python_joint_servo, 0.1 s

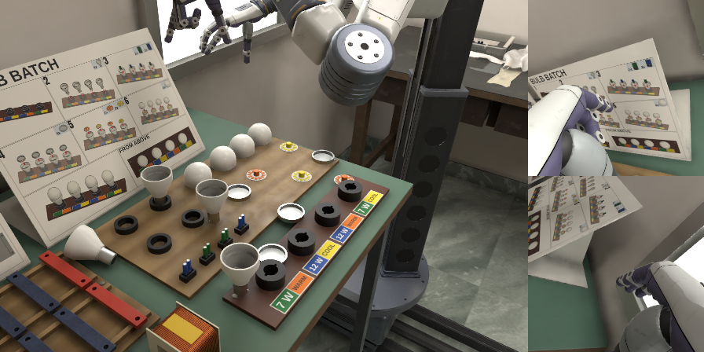R joints 14 13 -46 128 -3 -75 25, 449 29 987, 30 16 -94, 83 44 34, 96, tips 15 -12 123, 21 106 124, 4 106 125, -13 107 122, -28 104 102. L joints 37 53 -24 130 48 -98 45, 487 263 1097, 0 0 -100, -100 0 0, 72, tips 15 12 123, 16 -105 124, 6 -44 75, -10 -40 66, -22 -39 60. Torso joints 782. Base. Camera 345 1159 1358, 0 -84 -55, -100 -1 1
right.servo_j([0.246, 0.221, -0.800, 2.231, -0.044, -1.317, 0.436])
right.gripper.move(0.096)
right.move_thumb(0.015, -0.012, 0.123)
right.move_index(0.021, 0.106, 0.124)
right.move_middle(0.004, 0.106, 0.125)
right.move_ring(-0.013, 0.107, 0.122)
right.move_little(-0.028, 0.104, 0.102)
left.servo_j([0.647, 0.928, -0.415, 2.266, 0.831, -1.709, 0.784])
left.gripper.move(0.072)
left.move_thumb(0.015, 0.012, 0.123)
left.move_index(0.016, -0.105, 0.124)
left.move_middle(0.006, -0.044, 0.075)
left.move_ring(-0.010, -0.040, 0.066)
left.move_little(-0.022, -0.039, 0.060)
torso.move(0.782)
base.move(0.000, 0.000, 0.000)

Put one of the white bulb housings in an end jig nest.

right.servo_j([0.247, 0.220, -0.801, 2.231, -0.045, -1.317, 0.436])
left.servo_j([0.599, 0.954, -0.405, 2.228, 0.763, -1.672, 0.818])
left.gripper.move(0.055)
left.move_thumb(0.015, 0.000, 0.124)
left.move_index(0.016, -0.094, 0.125)
left.move_ring(-0.010, -0.040, 0.067)
left.move_little(-0.021, -0.039, 0.060)
base.move(0.000, 0.000, -0.001)
